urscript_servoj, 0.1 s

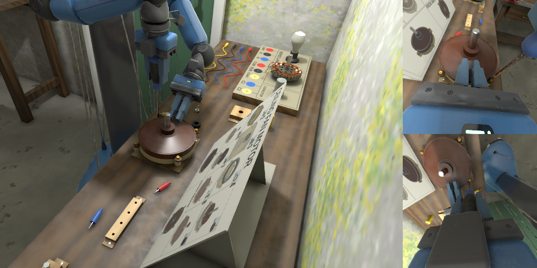R joints -47 2 110 0 -112 96, 325 45 995, 0 0 -100, -76 -65 0, 30. L joints 2 -26 92 71 -42 87, 371 85 883, 62 -61 -49, -70 -71 0, 13. Torso joints 832. Base. Camera 997 -141 1395, -68 34 -65, 39 92 8
servoj([-0.8175, 0.0363, 1.9141, -0.0033, -1.9509, 1.6729]) # right
rq_move(174) # right
servoj([0.0408, -0.4469, 1.6085, 1.2448, -0.7363, 1.5196]) # left
rq_move(221) # left
set_torso([0.832])
set_base([0.000, 0.000, 0.0000])

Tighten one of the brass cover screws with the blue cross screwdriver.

servoj([-0.8186, 0.0414, 1.9088, -0.0026, -1.9489, 1.1682]) # right
rq_move(255) # right
servoj([0.0348, -0.4412, 1.5970, 1.2330, -0.7301, 1.5292]) # left
rq_move(220) # left
set_base([0.000, 0.000, 0.0001])
